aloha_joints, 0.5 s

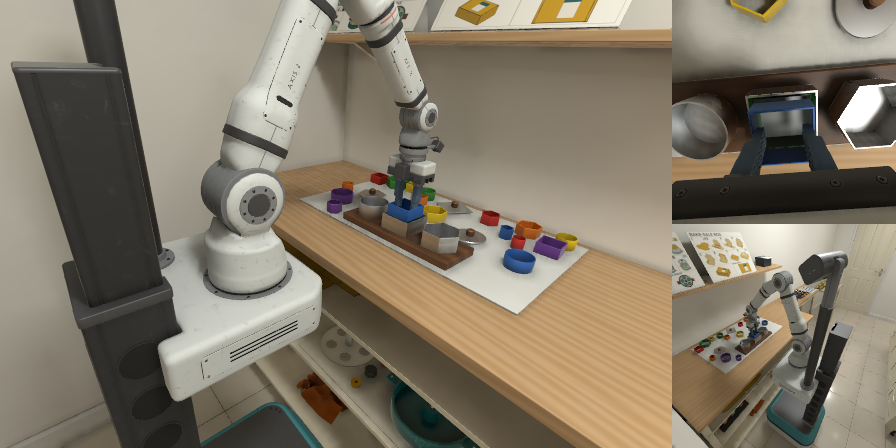R joints 1 20 120 0 40 -2, 501 -11 95, 0 0 -100, 1 -100 0, 41. Torso joints 502. Base. Camera -187 -531 433, 59 68 -43, 77 -64 4
[0.025, 0.347, 2.087, -0.002, 0.706, -0.036, 0.37, 0.502, 0.000, 0.000, 0.000]

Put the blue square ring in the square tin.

[0.024, 0.412, 2.109, -0.002, 0.618, -0.036, 0.40, 0.502, 0.000, 0.000, 0.000]
